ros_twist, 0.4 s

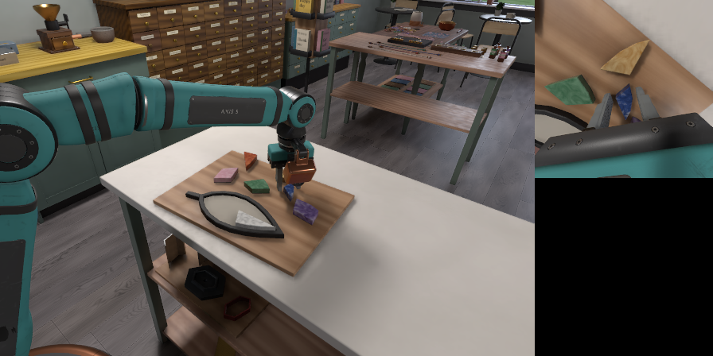R 789 -178 894, 0 -1 -100, 81 -59 1, 41. Camera 168 -626 1427, 63 54 -56, 66 -75 2

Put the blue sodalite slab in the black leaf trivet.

twist: {linear: {x: 0.001, y: -0.001, z: 0.011}, angular: {x: 0.00, y: 0.01, z: 0.00}}
gripper: {position: 0.022}
